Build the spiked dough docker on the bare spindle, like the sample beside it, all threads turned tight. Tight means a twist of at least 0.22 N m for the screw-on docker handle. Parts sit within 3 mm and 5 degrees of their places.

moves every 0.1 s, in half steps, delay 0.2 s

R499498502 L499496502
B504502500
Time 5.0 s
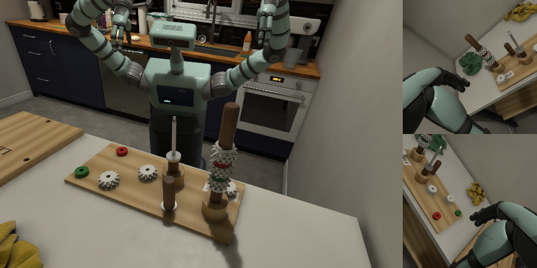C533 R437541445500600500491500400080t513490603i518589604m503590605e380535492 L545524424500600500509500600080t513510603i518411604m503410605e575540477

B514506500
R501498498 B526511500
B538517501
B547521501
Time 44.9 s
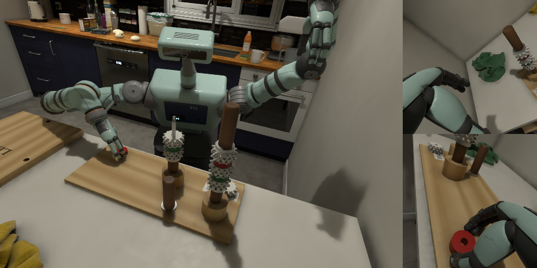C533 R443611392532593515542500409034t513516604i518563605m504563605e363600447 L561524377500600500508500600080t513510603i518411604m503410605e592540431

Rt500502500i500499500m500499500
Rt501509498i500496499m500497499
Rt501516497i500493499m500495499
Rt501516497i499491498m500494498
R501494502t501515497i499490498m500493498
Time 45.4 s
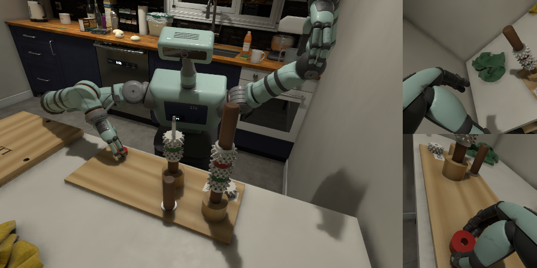C533 R443611392532593515542500409032t513516604i518561605m504561605e363600447 L561524377500600500508500600080t513510603i518411604m503410605e592540431

R506474498i499489497m500492498
R516448491t500509498i500492498m500495499
R531432478t500510498i500493499e533474436
R546424467e546470419
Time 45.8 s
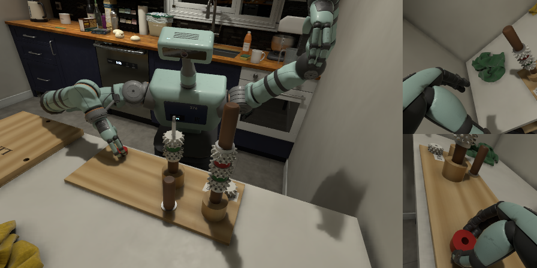C533 R444609392532593515543500409029t513518604i518560605m503560605e364599445 L561524377500600500508500600080t513510603i518411604m503410605e592540431

R555422460498500501500t501512498e556464416
R557422460t501513497i499492498m501495499e562460423
R557422462498502501500t501515497i499490498m501494499e566458430
R555420462t501516496
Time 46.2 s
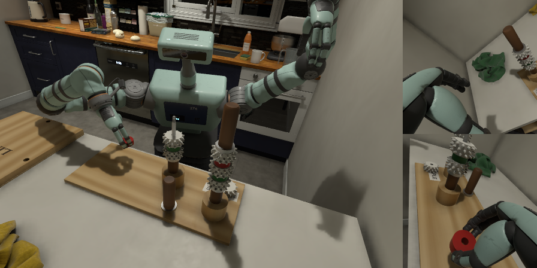C533 R453594385532594515543501410029t513518604i518560605m503560605e373591430 L561524377500600500508500600080t513510603i518411604m503410605e592540431

R553422461m500494498
R553422461499500498500
R553422461
R551424461
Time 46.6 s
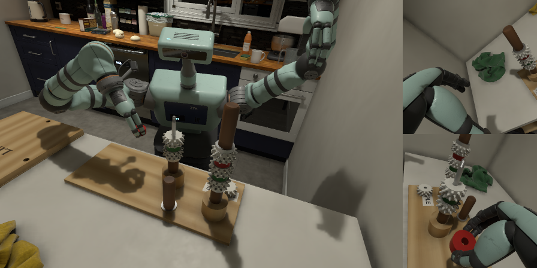C533 R466575374531594516542501409029t513518604i518560605m503560605e392577414 L561524377500600500508500600080t513510603i518411604m503410605e592540431

R546434465
R539444471
R529458479499500496500
R517474487
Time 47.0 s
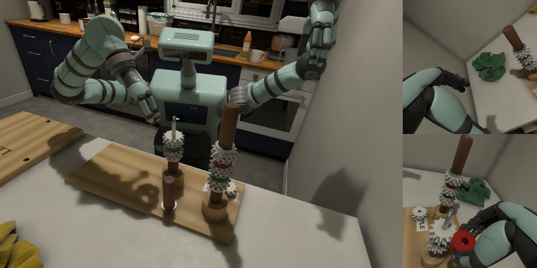C533 R477559366531594516542501409029t513518604i518560605m503560605e408566410 L561524377500600500508500600080t513510603i518411604m503410605e592540431

R506486494t501513498i500491498m500495499
Rt500510498i500493498m500496499
hold
hold
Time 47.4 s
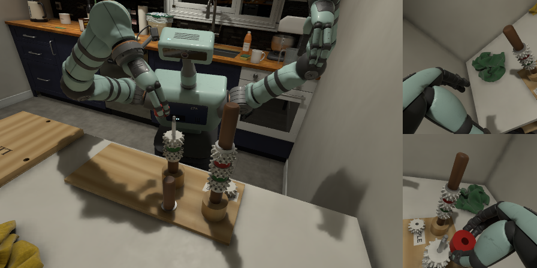C533 R481555363532593516543501410029t513518604i518560605m503560605e412563409 L561524377500600500508500600080t513510603i518411604m503410605e592540431

Rt501511498
hold
R497498503
hold
R497496503
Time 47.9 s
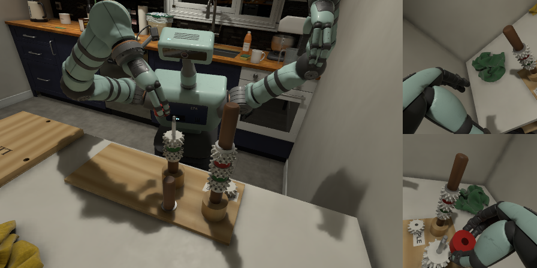C533 R481555363533593516542500409029t513517604i518560605m503560605e412564409 L561524377500600500508500600080t513510603i518411604m503410605e592540431

hold
hold
R519498509497500503500
R540500513496500507500
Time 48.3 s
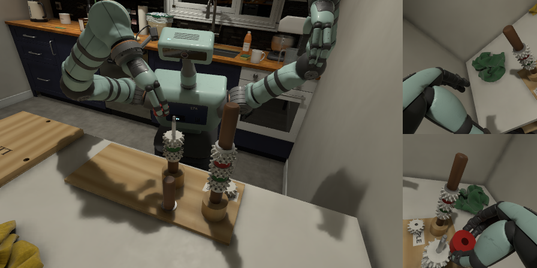C533 R481555363533593516542500409029t513517604i518560605m503560605e411564409 L561524377500600500508500600080t513510603i518411604m503410605e592540431

R535502512496500507500
R521502508
R507502504498500501500
R499504502
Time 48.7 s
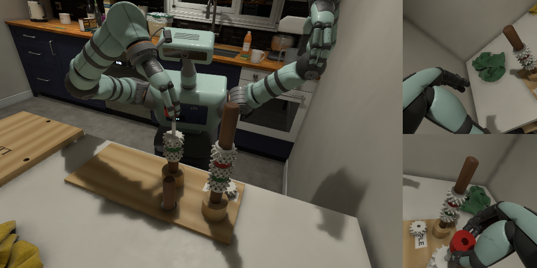C533 R487556364528595513542500409029t513517604i518560605m503560605e415562408 L562524377500600500508500600080t513510603i518411604m503410605e592540431

R497504503
R499504502
R499506504
R499508504
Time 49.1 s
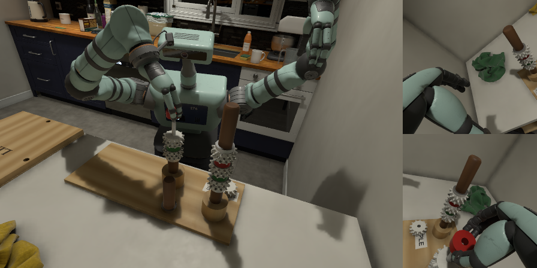C533 R488557364528595513542500409029t513517604i518560605m503560605e416563408 L561524377500600500508500600080t513510603i518411604m503410605e592540431

R497510503
R496514501e500520492
R499518502
R499524502
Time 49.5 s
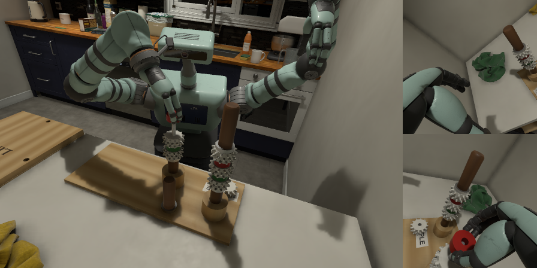C533 R488560365528595513542499409029t513517604i518560605m503560605e414564408 L561524377500600500508500600080t513510603i518411604m503410605e592540431

R497532503
R497536503
R499524502
R499512502
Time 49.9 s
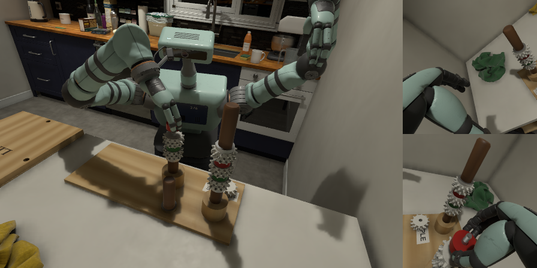C533 R488567365528595513542499409029t513517604i518560605m503560605e412569406 L561524377500600500508500600080t513510603i518411604m503410605e592540431

R499506502
R499504502
R499502502
hold
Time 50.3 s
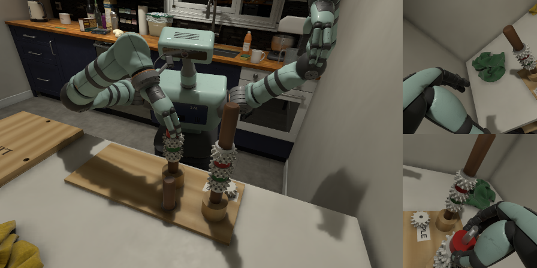C533 R488570365528595513542500409029t513517604i518560605m503560605e411572406 L561524377500600500508500600080t513510603i518411604m503410605e592540431

hold
R499498502500498500500t500508499i499495499m501497499
R499498502500496500500t500503500i500498500m500499500
R499496502500496500500t500499500i500501500m500501500
R503496503t500499500i500501500m500502500
